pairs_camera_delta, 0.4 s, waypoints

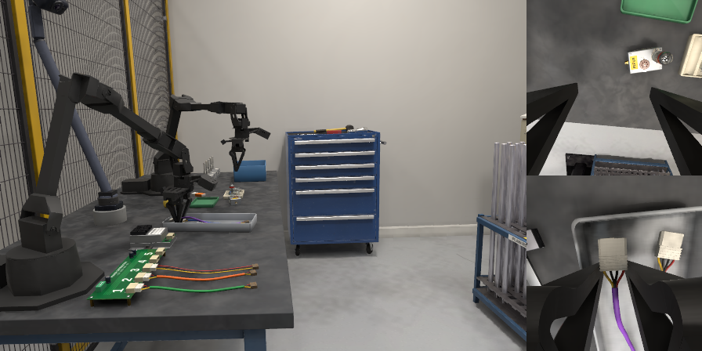R -248 132 1141, -3 98 20, 18 -19 97, 19. L -90 -31 1359, -2 99 15, -2 -15 99, 66. Camera 1161, -4 -99 -17

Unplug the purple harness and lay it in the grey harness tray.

R: position x=+0 y=+0 z=+0 grip=+15 | L: position x=+0 y=+0 z=+0 rotation rx=+0.0 ry=+0.0 rz=+0.0
